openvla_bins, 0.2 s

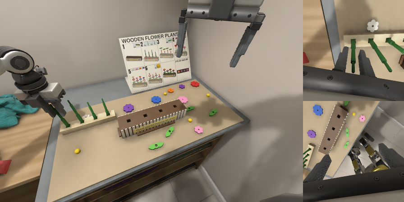R 125 -105 279, 0 72 69, 91 28 -30, 110. L -352 46 452, 0 72 69, 99 -9 9, 25. Base. Head -13 44. Camera 1286, 0 -72 -69

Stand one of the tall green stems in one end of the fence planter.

128 128 128 128 128 128 255 128 132 131 128 128 128 57 128 128 128 128 128
